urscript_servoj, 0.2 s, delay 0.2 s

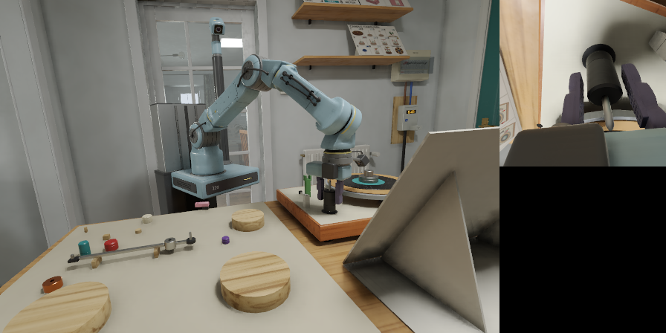R joints -2 56 -8 70 -9 64 67, 703 -30 90, 0 0 -100, -100 4 0, 38. Torso joints 591. Base. Camera 968 -548 287, -73 65 -19, 67 74 -5
servoj([-0.0280, 0.9776, -0.1465, 1.2188, -0.1524, 1.1166, 1.1642])
rq_move(119)
set_torso([0.591])
set_base([0.000, 0.000, 0.0000])

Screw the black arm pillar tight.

servoj([0.0635, 0.9563, 0.0745, 1.2595, -0.3659, 1.0849, 0.3935])
